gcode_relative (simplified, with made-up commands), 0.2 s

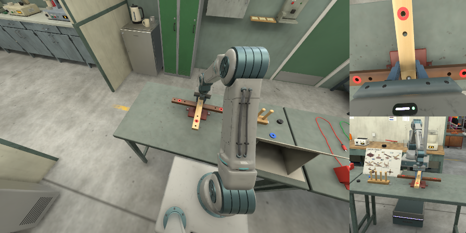R 614 142 87, 17 0 -99, 0 -100 0, 39. Base. Camera -7 169 728, 55 15 -82, 27 -96 0

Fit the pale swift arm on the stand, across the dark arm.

G91 G1 X-0.4 Y0.0 Z-4.9 A0.0 B0.0 C0.0 S29.3
